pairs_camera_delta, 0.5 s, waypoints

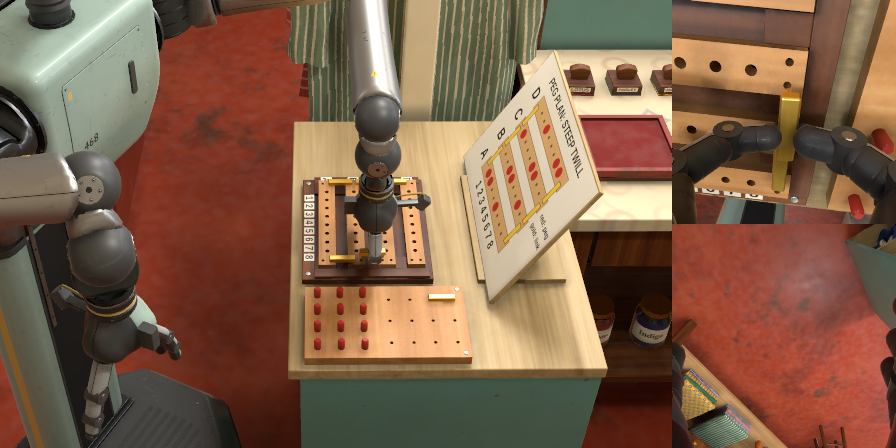R -265 204 1284, -1 74 68, 44 -60 67, 126, tips 0 -75 145, 23 74 147, 0 74 147, -23 74 147. L 67 47 1823, -1 69 73, 2 73 -69, 6, tips 0 15 129, 23 -90 138, 0 -9 131, -23 -90 139. Base. Camera 1300, 1 -74 -67

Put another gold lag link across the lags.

R: position x=+0 y=+1 z=+0 thumb thumb_x=+0 thumb_y=+0 thumb_z=+0 index index_x=+0 index_y=+0 index_z=+0 middle middle_x=+0 middle_y=+0 middle_z=+0 ring ring_x=+0 ring_y=+0 ring_z=+0 | L: position x=-1 y=+1 z=+3 rotation rx=+0.2 ry=-0.1 rz=+0.1 grip=-6 thumb thumb_x=+0 thumb_y=-3 thumb_z=-1 index index_x=+0 index_y=+4 index_z=+2 middle middle_x=+0 middle_y=+4 middle_z=-1 ring ring_x=+0 ring_y=-4 ring_z=-4 | base forward=+0 left=+0 turn_left=+0.0
